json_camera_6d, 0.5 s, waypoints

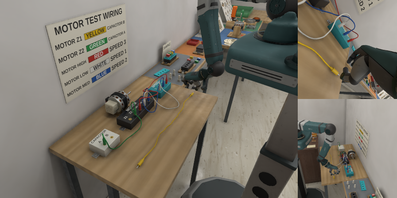R 234 -64 1183, 11 57 82, -78 -46 42, 8, tips 18 30 106, 18 63 107, 6 43 74. Camera 1492, 0 -83 -56
{"arm": {"position": [0.234, -0.064, 1.183], "rotation": [-0.612, 0.684, -0.396, -0.783, -0.456, 0.422], "gripper": 0.008, "thumb": [0.018, 0.030, 0.106], "index": [0.018, 0.063, 0.107], "middle": [0.006, 0.043, 0.074]}}

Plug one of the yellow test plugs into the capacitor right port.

{"arm": {"position": [0.246, -0.053, 1.184], "rotation": [-0.407, 0.826, -0.389, -0.889, -0.260, 0.377], "gripper": 0.009, "thumb": [0.018, 0.031, 0.106], "index": [0.018, 0.063, 0.107], "middle": [0.006, 0.043, 0.074]}}
